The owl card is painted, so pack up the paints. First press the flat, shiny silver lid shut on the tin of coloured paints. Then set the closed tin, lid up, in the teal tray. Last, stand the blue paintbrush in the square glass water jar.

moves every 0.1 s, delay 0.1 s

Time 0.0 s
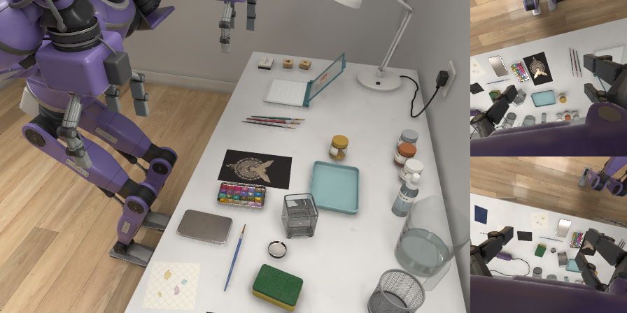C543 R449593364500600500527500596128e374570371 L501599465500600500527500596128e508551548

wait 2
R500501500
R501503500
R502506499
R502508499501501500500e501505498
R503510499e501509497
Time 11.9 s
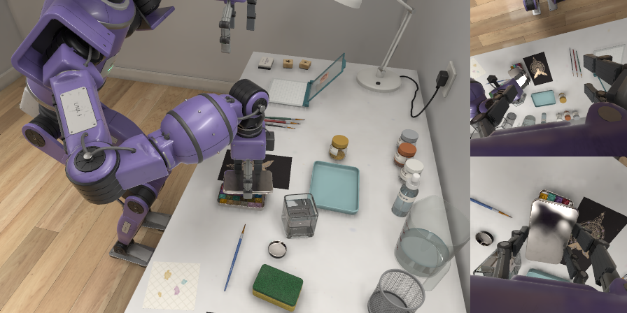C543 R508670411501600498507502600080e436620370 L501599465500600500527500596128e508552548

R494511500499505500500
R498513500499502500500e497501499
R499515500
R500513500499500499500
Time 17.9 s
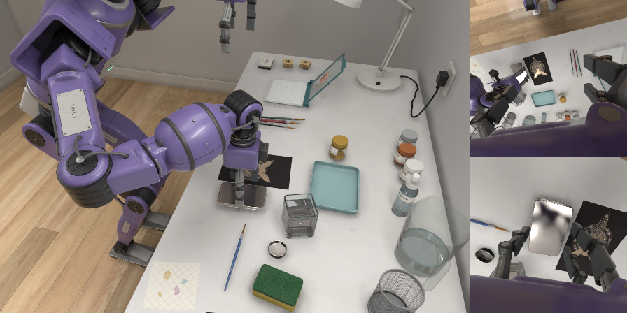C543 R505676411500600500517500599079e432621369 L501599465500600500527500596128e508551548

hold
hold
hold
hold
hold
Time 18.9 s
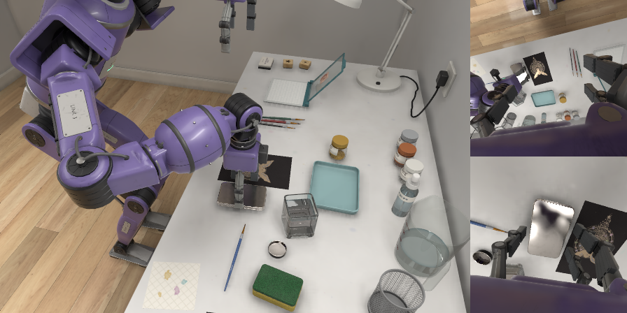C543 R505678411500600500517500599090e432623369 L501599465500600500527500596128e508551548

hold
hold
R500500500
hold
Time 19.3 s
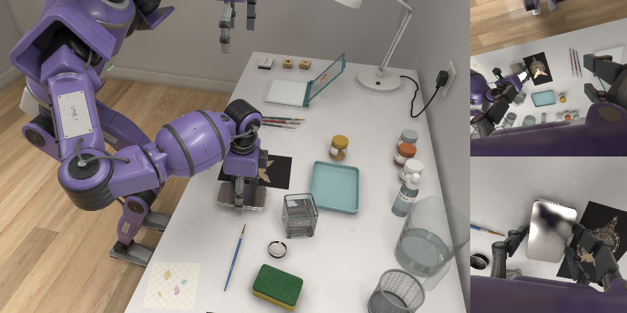C543 R505682411500600500517500599090e432624370 L501599465500600500527500596128e508551548

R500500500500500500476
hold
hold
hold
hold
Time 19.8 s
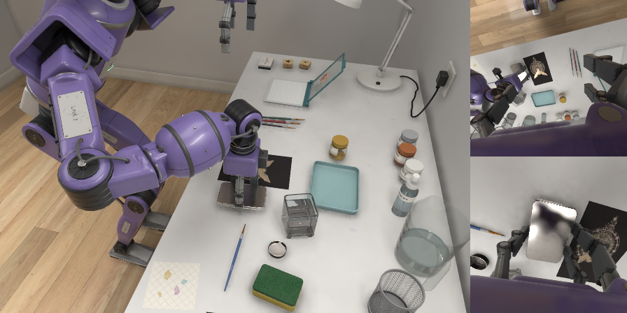C543 R505681411500600500517500599081e432624370 L501599465500600500527500596128e508551548

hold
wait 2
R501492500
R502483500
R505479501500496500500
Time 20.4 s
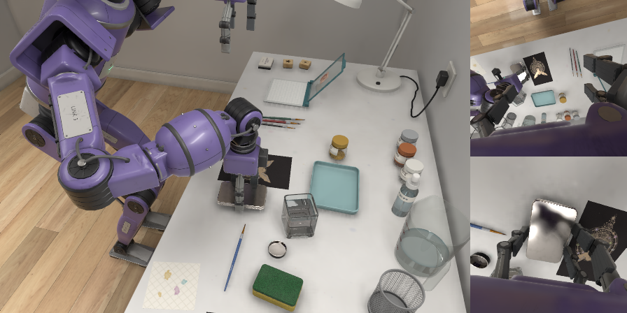C543 R505679411500600500517500599081e432624370 L501599465500600500527500596128e508552548

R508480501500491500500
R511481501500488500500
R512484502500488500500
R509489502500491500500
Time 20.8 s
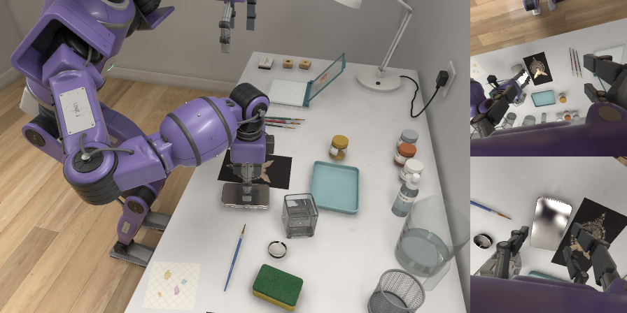C543 R509670411500600500503500600082e435621370 L501599465500600500527500596128e508551548

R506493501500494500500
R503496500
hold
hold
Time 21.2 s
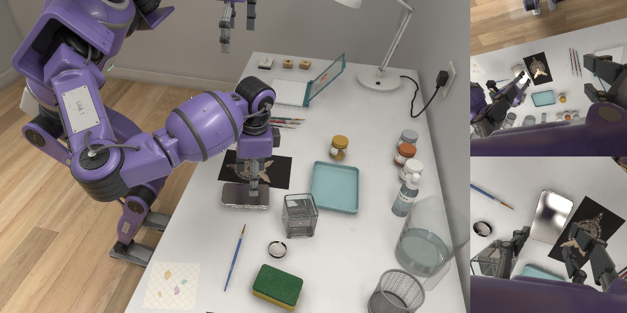C543 R511668411500600500496500600070e439620371 L501599465500600500527500596128e508551548

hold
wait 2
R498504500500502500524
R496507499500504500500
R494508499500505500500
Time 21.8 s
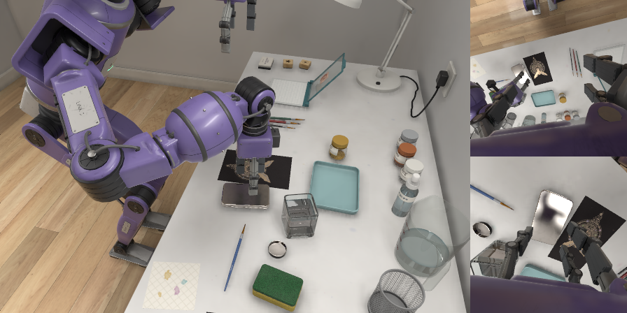C543 R511668411500600500497500600066e438620371 L501599465500600500527500596128e508551548

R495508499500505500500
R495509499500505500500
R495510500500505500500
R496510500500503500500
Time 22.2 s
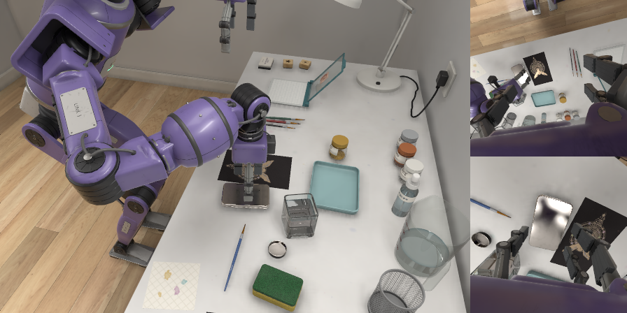C543 R509672411500600500505500600089e436621370 L501599465500600500527500596128e508551548

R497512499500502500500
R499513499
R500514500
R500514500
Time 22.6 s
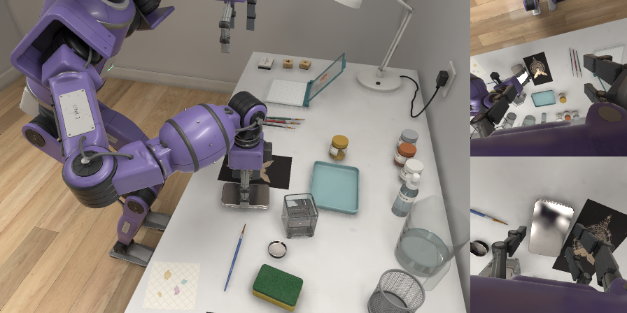C543 R507677411500600500508500600090e434623370 L501599465500600500527500596128e508551548

R500512500
R500506500
hold
hold
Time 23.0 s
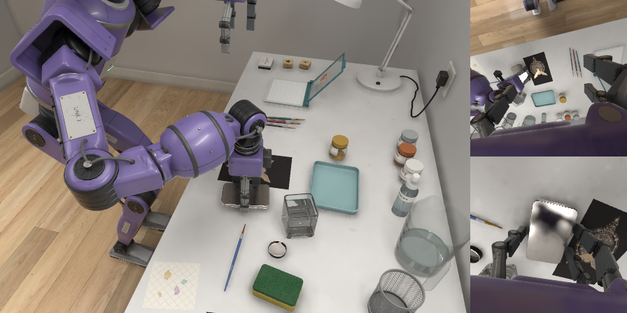C543 R507682411500600500508500600090e433625371 L501599465500600500527500596128e508551548

R500500501500500500470
hold
R500500500
hold
hold
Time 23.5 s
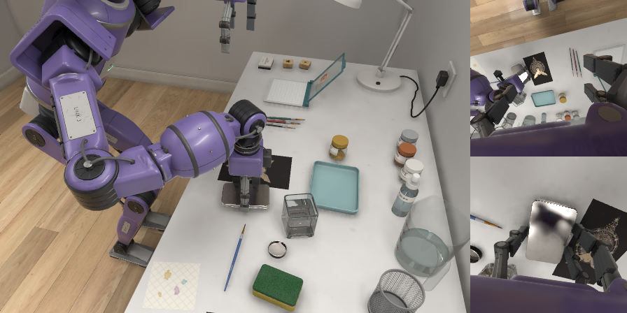C543 R507682411500600500508500600081e434625371 L501599465500600500527500596128e508551548

hold
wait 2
R500492500
R500482501
R500474505
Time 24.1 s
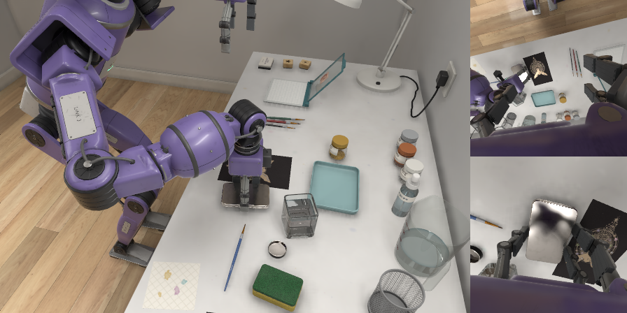C543 R507681411500600500508500600081e434625371 L501599465500600500527500596128e508552548

R499472508
R498477508
R499484506
R500493504
